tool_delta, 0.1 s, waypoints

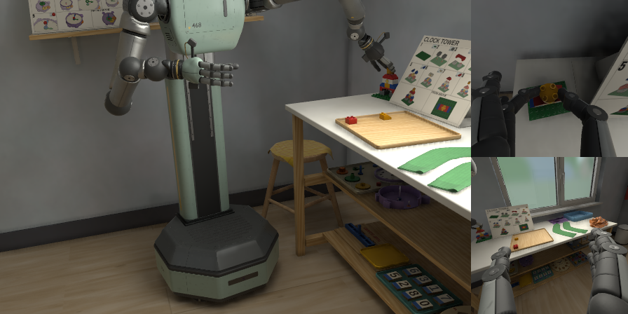R -29 233 1432, 99 7 -12, -12 2 -99, 126, tips 0 -75 145, 23 74 147, 0 74 147, -23 74 147. L 644 365 2040, 68 72 14, 16 4 -99, 24, tips 0 21 144, 23 -82 144, 0 -21 145, -23 -78 145. Base. Camera 1253, -2 34 94, 100 7 0

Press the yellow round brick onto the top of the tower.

R500499500500500500500 L500498502500500500486t500470484i500500500m500545472r500500500 B500501500
